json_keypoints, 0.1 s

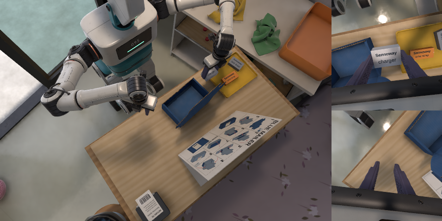R 424 -174 222, 0 0 -100, 84 54 0, 40. L 460 240 154, 0 1 -100, 10 100 1, 73. Base. Camera 682 -303 1113, -20 23 -95, 64 77 5
{"right": {"points": [424.0, -174.4, 341.7, 398.7, -190.8, 221.7, 449.3, -158.1, 221.7]}, "left": {"points": [459.2, 239.0, 273.9, 464.3, 286.0, 154.2, 455.2, 193.8, 153.5]}, "base": [0.0, 0.0, 0.000]}

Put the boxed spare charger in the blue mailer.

{"right": {"points": [424.1, -174.8, 341.6, 398.9, -191.1, 221.6, 449.5, -158.4, 221.6]}, "left": {"points": [461.3, 183.5, 280.5, 462.9, 225.7, 160.4, 460.1, 140.8, 160.6]}}
